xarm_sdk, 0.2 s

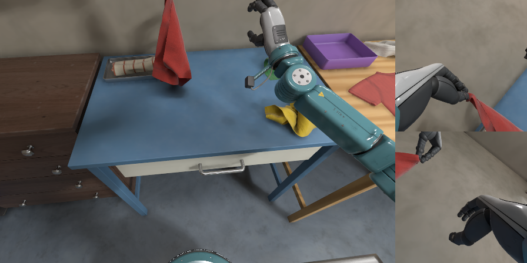R 696 -209 1028, 94 16 -29, 29 3 96, 44, tips 15 17 124, 21 76 125, 4 76 125. L 698 14 1130, 52 -14 -84, -82 22 -53, 0, tips 15 -39 125, 20 -52 126, 4 -47 125. Base. Head -6 54. Camera 178 -8 1262, 58 -6 -81, -10 -99 0
right.set_servo_cartesian([696.2, -208.8, 1028.0, 106.7, -0.8, 99.1])
right.set_gripper_position(389)
right.move_thumb(15.0, 17.2, 124.3)
right.move_index(21.4, 76.1, 125.4)
right.move_middle(4.1, 76.2, 124.9)
left.set_servo_cartesian([698.0, 14.1, 1130.1, -147.7, -0.1, -105.3])
left.set_gripper_position(0)
left.move_thumb(15.4, -39.2, 124.9)
left.move_index(20.5, -52.4, 126.2)
left.move_middle(4.0, -47.3, 125.2)
base.move(0.0, 0.0, 0.0)
head.move(-5.8, 54.3)

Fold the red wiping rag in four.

right.set_servo_cartesian([698.3, -192.5, 1040.3, 98.5, -0.6, 100.2])
right.set_gripper_position(387)
right.move_thumb(14.8, 16.9, 124.2)
right.move_middle(4.2, 75.8, 124.7)
left.set_servo_cartesian([716.2, 14.8, 1173.9, -143.1, -0.3, -106.3])
left.move_thumb(17.0, -56.6, 118.4)
left.move_index(19.7, -39.9, 121.4)
left.move_middle(4.5, -42.7, 122.9)
base.move(0.1, -0.1, 0.0)
